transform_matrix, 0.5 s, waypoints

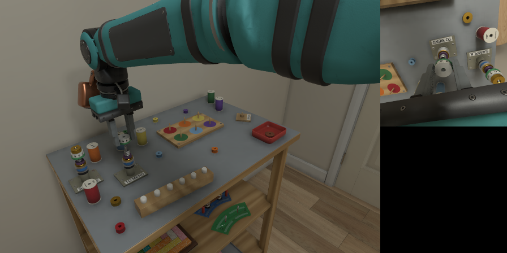R 699 1 126, 0 0 -100, 0 100 0, 32. Camera 183 214 456, 66 -56 -50, -66 -75 -3
matrix: -1.000 0.002 -0.002 0.699 0.002 1.000 -0.002 0.001 0.002 -0.002 -1.000 0.126; gripper: 0.032

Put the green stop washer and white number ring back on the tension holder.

matrix: -1.000 0.002 -0.001 0.698 0.002 1.000 -0.001 0.000 0.001 -0.001 -1.000 0.113; gripper: 0.026
